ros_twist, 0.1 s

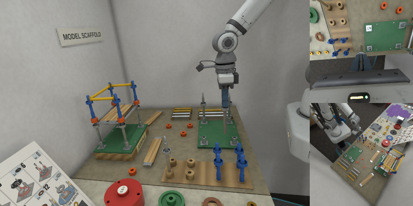R 388 172 1031, 0 1 -100, 27 -96 -1, 11. Base. Camera 263 864 1317, 50 -79 -35, -86 -49 -14

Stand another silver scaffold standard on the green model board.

twist: {linear: {x: -0.084, y: -0.166, z: -0.087}, angular: {x: 0.00, y: 0.00, z: 0.00}}
gripper: {position: 0.000}
cmd_vel: {linear: {x: 0.000, y: 0.000}, angular: {z: 0.00}}
